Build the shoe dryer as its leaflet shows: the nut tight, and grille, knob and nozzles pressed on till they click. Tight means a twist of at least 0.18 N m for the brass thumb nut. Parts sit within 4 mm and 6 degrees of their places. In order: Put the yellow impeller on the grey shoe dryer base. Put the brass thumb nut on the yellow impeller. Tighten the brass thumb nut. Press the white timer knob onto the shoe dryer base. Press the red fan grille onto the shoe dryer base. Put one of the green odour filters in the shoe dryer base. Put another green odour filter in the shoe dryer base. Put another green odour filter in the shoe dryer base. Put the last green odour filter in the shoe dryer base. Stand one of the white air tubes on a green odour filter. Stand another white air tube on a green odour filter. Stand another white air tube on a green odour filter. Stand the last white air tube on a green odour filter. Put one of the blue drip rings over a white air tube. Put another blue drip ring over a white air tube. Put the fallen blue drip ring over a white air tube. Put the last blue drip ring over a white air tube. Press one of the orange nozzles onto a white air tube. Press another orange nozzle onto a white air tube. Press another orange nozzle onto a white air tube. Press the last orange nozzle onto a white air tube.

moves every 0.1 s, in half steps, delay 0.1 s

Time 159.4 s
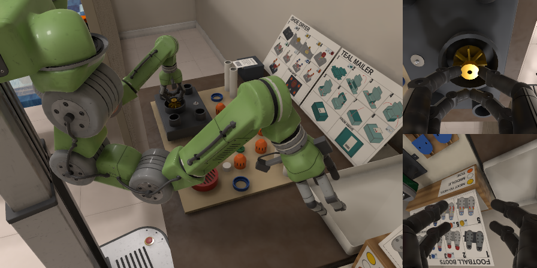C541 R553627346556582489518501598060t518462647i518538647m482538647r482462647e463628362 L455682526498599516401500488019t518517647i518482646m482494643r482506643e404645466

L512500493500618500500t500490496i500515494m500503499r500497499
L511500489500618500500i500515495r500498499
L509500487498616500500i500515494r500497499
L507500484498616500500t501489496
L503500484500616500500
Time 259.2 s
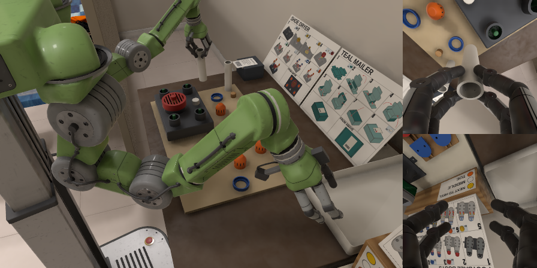C541 R553633345556582489518501598060t518462647i518538647m482538647r482462647e462633362 L483646555510597521407502536011t520512646i518485646m482489645r482512645e428617492

L444518494i501527486m501520490r501478489
L474518498i501526487m501520490r501479490
L490508499i501526487m501520491r501479490
Lt497483492i501526487m501519491r501479490
L498498498i502526487m502519491r502480490
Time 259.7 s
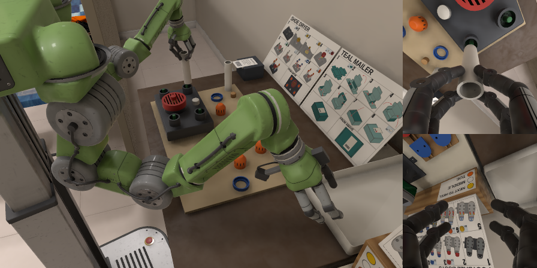C541 R553633346556582489518501598060t518462647i518538647m482538647r482462647e462633362 L469648554509598519407502536011t520512646i518485646m482489645r482512645e419620489

Lt497484492i502525487m502519491r502480490
Li502525487m502519491r502480490
Li502525487m502519491r502480490
Lt497483492i502526487m502519491r502480490
Li502526487m502519491r502479490
Li502526487m502519491r502480490
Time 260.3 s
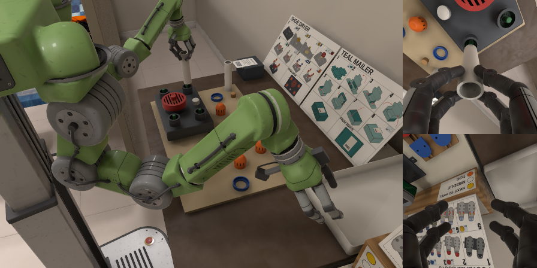C541 R553633346556582489518501598060t518462647i518538647m482538647r482462647e462633362 L469648554508598519407501535011t520512646i518485646m482489645r482512645e419620489

Li502526487m502519491r502480490
Li502526487m502519491r502480490
L495500492504500498500i502525487m502518491r502480490
L490506473512500497500i502525487m502518491r502480490
L488512465516500495500i502525487m503518491r503480491
L490514475512500497500i503526487m503519491r503480491
L495512490506500498500i503526486m503519491r503480490
